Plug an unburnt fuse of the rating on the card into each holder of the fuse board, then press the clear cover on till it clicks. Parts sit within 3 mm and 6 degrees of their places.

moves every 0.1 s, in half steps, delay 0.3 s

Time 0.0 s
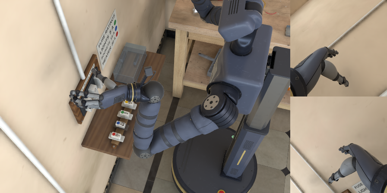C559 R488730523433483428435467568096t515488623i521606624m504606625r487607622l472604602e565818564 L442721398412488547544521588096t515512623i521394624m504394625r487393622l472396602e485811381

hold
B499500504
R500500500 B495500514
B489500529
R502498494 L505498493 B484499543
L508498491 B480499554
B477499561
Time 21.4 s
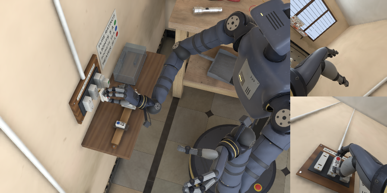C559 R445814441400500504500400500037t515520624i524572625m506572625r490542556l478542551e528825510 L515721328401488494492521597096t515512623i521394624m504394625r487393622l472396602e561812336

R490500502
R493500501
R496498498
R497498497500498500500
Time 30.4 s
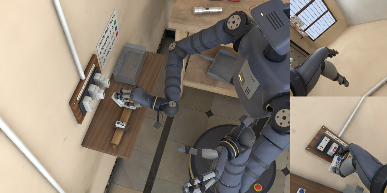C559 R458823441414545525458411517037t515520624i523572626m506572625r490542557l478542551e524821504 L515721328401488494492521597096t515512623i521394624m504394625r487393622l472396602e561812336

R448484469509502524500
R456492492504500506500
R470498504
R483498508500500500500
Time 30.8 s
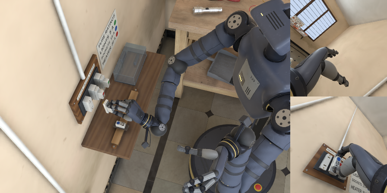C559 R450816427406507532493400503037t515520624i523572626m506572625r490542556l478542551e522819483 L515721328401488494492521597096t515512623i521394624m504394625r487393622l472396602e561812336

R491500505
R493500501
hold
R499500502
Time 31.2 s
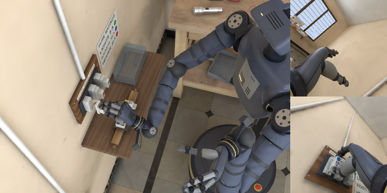C559 R441814425406500533500400500037t515520624i523572626m506572625r490542556l478542551e521817479 L515721328401488494492521597096t515512623i521394624m504394625r487393622l472396602e561812336

hold
hold
hold
hold
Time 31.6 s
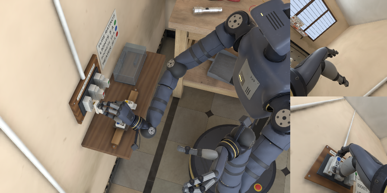C559 R440814425406500533500400500037t515520624i523572626m506572625r490542556l478542551e521816479 L515721328401488494492521597096t515512623i521394624m504394625r487393622l472396602e561812336

R494498504
R489498506
R489498506
R489500504500498500500
R493500501
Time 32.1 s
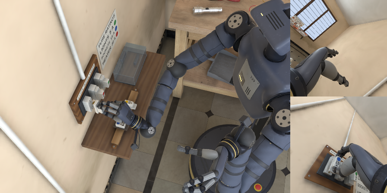C559 R439814426406500533500400500037t515520624i523572626m506572625r490542556l478542551e521816479 L515721328401488494492521597096t515512623i521394624m504394625r487393622l472396602e561812336

R496498500
R499498497500498500500
R499498497500494500500
R498500504500488500500
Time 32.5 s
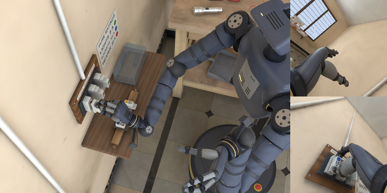C559 R437814427405500532500400500037t515520624i523572626m506572625r490542556l478542551e520816479 L515721328401488494492521597096t515512623i521394624m504394625r487393622l472396602e561812336

R497500512500482500500
R495500517500480500500
R490500518500480500500
R483500514500486500500
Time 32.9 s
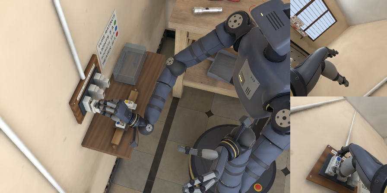C559 R437814427403500526500400500037t515520624i523572626m506572625r490542556l478542551e520816481 L516721328401487494492521597096t515512623i521394624m504394625r487393622l472396602e561812336

R477502512
R475502513
R472502514
R471504516
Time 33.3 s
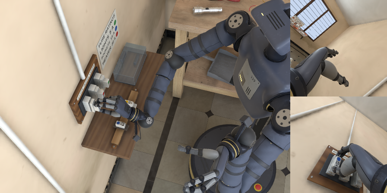C559 R436814428401500514500400500037t515520624i523572625m506572625r490542556l478542551e518815490 L516721328401487494492521597096t515512623i521394624m504394625r487393622l472396602e561812336

hold
R485502509
R492502508 L490502502
R498500504e495494502
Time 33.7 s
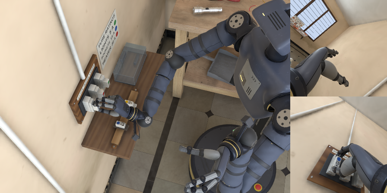C559 R435814429401500513500400500037t515520624i523572625m506572625r490542556l478542551e518815490 L517721328401487494492521597096t515512623i521394624m504394625r487393622l472396602e561812336

R506500502
R506500501
R507500499
L504498500
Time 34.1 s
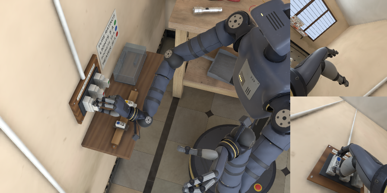C559 R435814429401500514500400500037t515520624i523572625m506572625r490542556l478542551e518815491 L515721328401487494492521597096t515512623i521394624m504394625r487393622l472396602e561812336

hold
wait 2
R504500500t502524494i499487497m500489496
Rt501500500i500499500m500499500
R504500500t500499500i500501500m500501500
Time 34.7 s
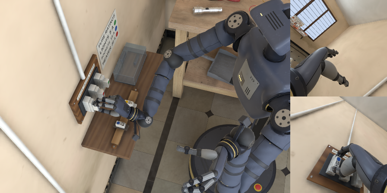C559 R435814429401500514500400500037t515520624i523572625m506572625r490542556l478542551e518815491 L515721328401488494492521597096t515512623i521394624m504394625r487393622l472396602e561812336

R506500501t500498500i500503500m500503500
R522502499t500498500i500504500m500504500
R542502503t500493500i500508500m500508500r500499502l500499501
R561502526498500495500t500486499i500514500m500515500r501497503l501497503
R573502553495498487500t500481500i500521500m500521500r500499506l501498505
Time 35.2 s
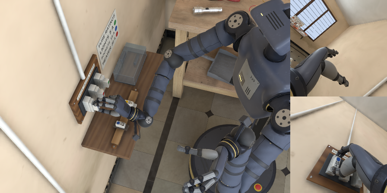C559 R435814429401500514500400500043t516517625i523574626m506574625r490542556l478542551e518815491 L515721328401488494492521597096t515512623i521394624m504394625r487393622l472396602e561812336

R570502585488496473500t500479499i500519500m500523500r500499504e521504612
R560504604481494459500t500486499m500514500r500500503l500500502e527492625
R546504609478494451500i500506499r500500502l500500502e535482626
R536504607475494446500r500500502e539468621
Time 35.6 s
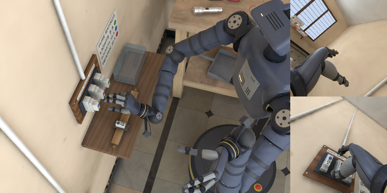C559 R446815433401504514496400501063t516507624i524586626m507586625r490540558l478540553e521818503 L515721327401487494492521597096t515512623i521394624m504394625r487393622l472396602e561812336

R528504606476494444500r500500502e541454618
R523506604476494444500r500500502l500500502e542438614
R517508601474494443500r500500502e546420609
R513510601474492443500r500500502
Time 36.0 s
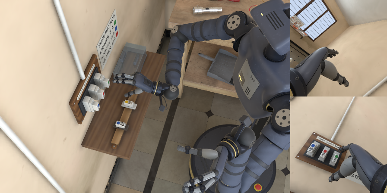C559 R459817458409542505459410517096t515490624i524603625m507604626r490540563l478539557e528813531 L515721328401487494492521597096t515512623i521394624m504394625r487393622l472396602e561812336

R512514603475492441500l501500501
R510518607475494441500
R504522611476494444500
R499528613477494447500
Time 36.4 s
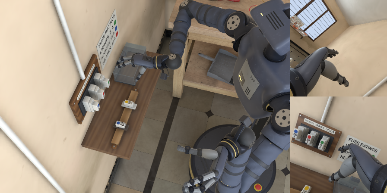C559 R465821480435575489425440528096t515490624i524603625m507604626r490540565l478539559e540796555 L515721328401487494492521597096t515512623i521394624m504394625r487393622l472396602e561812336

R493534608480494456500
R485538596484496467500
R482538566491498481500
R482532536
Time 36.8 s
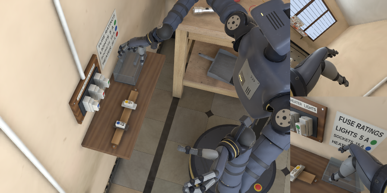C559 R467826504473592471407482531096t515490624i524603625m507604626r490540566l479539559e556773570 L516721328401487494492521597096t515512623i521394624m504394625r487393622l472396602e561812336

R489522515499500497500
hold
hold
hold
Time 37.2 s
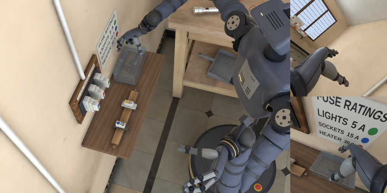C559 R464834519488592463405500530096t515490624i524603625m507604626r490540566l479539559e560770572 L515721328401488494492521597096t515512623i521394624m504394625r487393622l472396602e561812336

R500500500
hold
R500502500
R500514500
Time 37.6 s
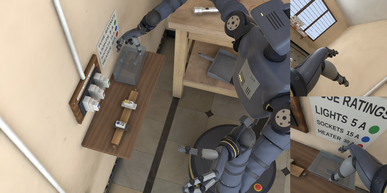C559 R464835520489592463405500530096t515490624i524603625m507604626r490540566l479539559e559770572 L515721328401487494492521597096t515512623i521394624m504394625r487393622l472396602e561812336

R499530502
R499536502
R500534500
R500528500
R500518500
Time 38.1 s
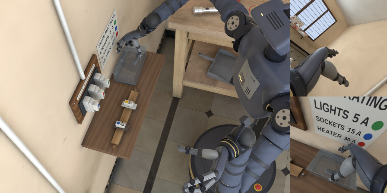C559 R464839520489592463405500530096t515490624i524603625m507604626r490540566l479539559e559771571 L516721328401487494492521597096t515512623i521394624m504394625r487393622l472396602e561812336

R502510501
hold
R500502500
hold
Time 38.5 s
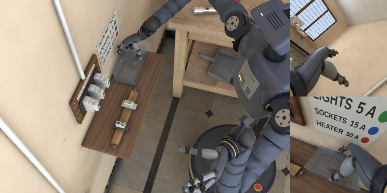C559 R464845520489592462405500530096t515490624i524603625m507604626r490540566l479539559e557774571 L515721328401488494492521597096t515512623i521394624m504394625r487393622l472396602e561812336

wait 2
Rt500508501i500495500m500496500
hold
Ri500495500m500496500
Rt499505500i500495500m500496500
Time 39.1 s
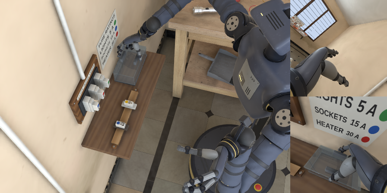C559 R464846520489592463405500530096t515490624i524603625m507604626r490540566l479539559e557774571 L515721328401488494492521597096t515512623i521394624m504394625r487393622l472396602e561812336

Rt499500500i500495500m500496500
Ri500499500m500496500
Rt500499500i500501500m500495500
hold
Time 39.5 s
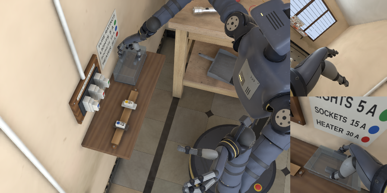C559 R464846520489592463405500530086t516497624i524597625m507599626r490540566l479539559e557774571 L515721328401488494492521597096t515512623i521394624m504394625r487393622l472396602e561812336

Rt500509501i500495501
Rt501528501i499485501m500489499r500500497l500500498
Rt502546496i499477500m499480497
Rt503549494i499475500m499477497r500500497l501500497
R504488500t503549493i499475499m499476497r500500497
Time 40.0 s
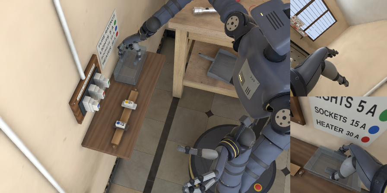C559 R464846520489592463405500530084t515496624i524596625m506595626r490540566l479539559e557774571 L515721328401488494492521597096t515512623i521394624m504394625r487393622l472396602e561812336

R513470495i498474499r500500497l501501498
R527452477502500505500r500500497l500500498
R547444451503500512500r500500497l500500498
R559446430506500522500
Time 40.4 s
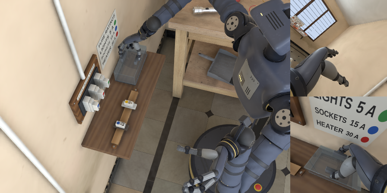C559 R464845520489592463405501530079t515500625i524594626m506594625r490540563l479539556e558773571 L515721328401488494492521597096t515512623i521394624m504394625r487393622l472396602e561812336

R556454415512500533500i499474499r500501497l500501498
R547462407514500543500
R538466401515498552500
R535470400517498557500t502548493r499501499l500501498e443594465
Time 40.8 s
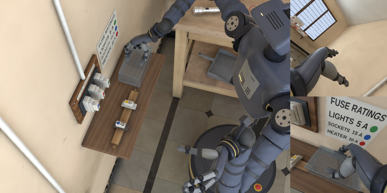C559 R474833508477591467406487530079t515500625i523594625m506594625r490540559l479539554e562768572 L516721328401487494492521597096t515512623i521394624m504394625r487393622l472396602e561812336

R530472400518500560500
R524474399517500562500
R519480399518500560500m500476497r500501499
R516482398520500561500e460616406
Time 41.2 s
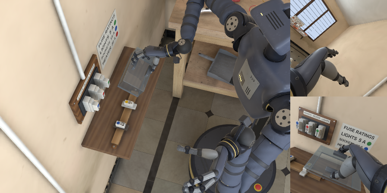C559 R482825486442578477419447525079t515500625i523594625m506594625r490541557l478541552e554781568 L515721328401488494492521597096t515512623i521394624m504394625r487393622l472396602e561811336

R510484396520500561500e462594401
R503484392518498560500e464576397
R491484389517498557500e463558395
R476486394515498552500e461538398
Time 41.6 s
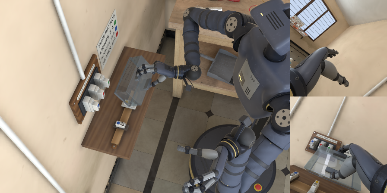C559 R484820464413547487451414515079t514500625i523594625m506594625r490542556l478541551e543809550 L515721328401488494492521597096t515512623i521394624m504394625r487393622l472396602e561812336

R451486411512498542500e461514413
R437490438509498530500e464500437
R442492473504500515500e475492467
R454496500e486488492
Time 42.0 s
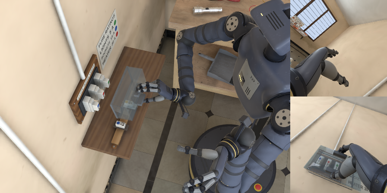C559 R480816441401509490490401503079t514500625i523594625m506594625r490542556l478541551e534823527 L515721328401488494492521597096t515512623i521394624m504394625r487393622l472396602e561811336

R470496509
R484498506
R492498503
R495498502
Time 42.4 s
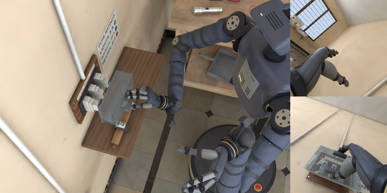C559 R469815435400500491500400500079t514500625i523594625m506594625r490542556l478541551e529822518 L515721328401488494492521597096t515512623i521394624m504394625r487393622l472396602e561811336

hold
hold
hold
hold
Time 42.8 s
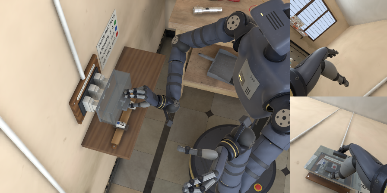C559 R466814436400500490500400500079t514500625i523594625m506594625r490542556l478541551e528821518 L515721328401488494492521597096t515512623i521394624m504394625r487393622l472396602e561812336

R488500503
R473500508500498500500
R462498512
R459498515
R457498514
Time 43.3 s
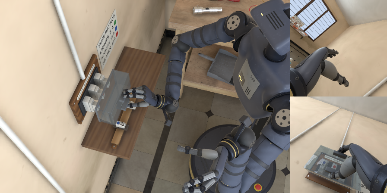C559 R464815436400500490500400500079t514500625i523594625m506594625r490542556l478541551e528821518 L515721328401488494492521597096t515512623i521394624m504394625r487393622l472396602e561812336

R460498513
R469498511
R477498508
R482498505
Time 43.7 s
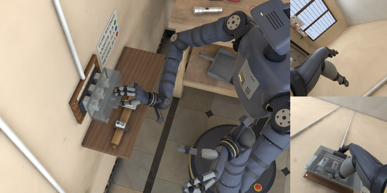C559 R456815439401500489500400500079t514500625i523594625m506594625r490542556l478541551e526819519 L515721328401488494492521597096t515512623i521394624m504394625r487393622l472396602e561812336

R487498505
R489498504
R488500503
R487500505
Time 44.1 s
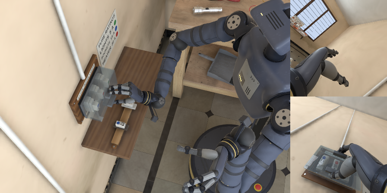C559 R450814441401501489499400500079t514500625i523594625m506594625r490542556l478541551e525817519 L515721328401488494492521597096t515512623i521394624m504394625r487393622l472396602e561812336

R485500504
R484500506e491492496
R476502509
R472502510
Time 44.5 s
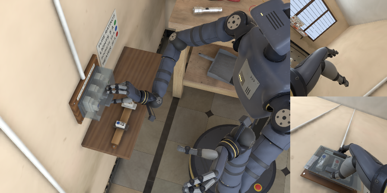C559 R447815442401500489500400500079t514500625i523594625m506594625r490542556l478541551e525817518 L515721328401488494492521597096t515512623i521394624m504394625r487393622l472396602e561812336

R471502511
R471504511
R472504510t503549492r500501500l500501500
R479504508
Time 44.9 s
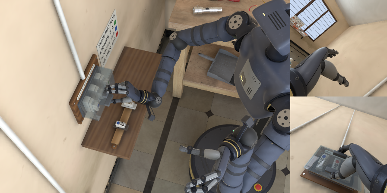C559 R447814442401500488500400500079t515499625i524593625m506594625r490542556l478541551e524816518 L517721328401487494492521597096t515512623i521394624m504394625r487393622l472396602e561812336

R487502505 L488502503
R497500501
R505500498 L495502502
R508500497
R508498497
